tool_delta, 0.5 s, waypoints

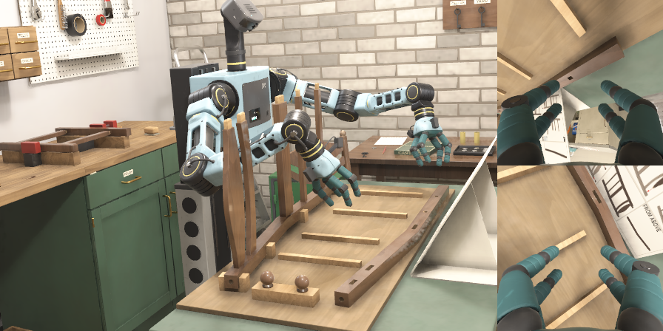R 204 451 1579, 49 86 11, 53 -20 -82, 54, tips 19 -35 131, 19 35 131, -19 35 131, -19 -34 131. L 534 462 1953, 6 89 -45, 91 14 38, 53, tips 19 35 131, 19 -35 131, -19 -34 131, -19 35 131. Base. Camera 599, -2 22 98, 100 7 0

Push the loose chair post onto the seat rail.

R483592543500472471501t500500500i500500500m500500500r500500500 L510522520486525572500t500500500i500500499m500500500r500500499
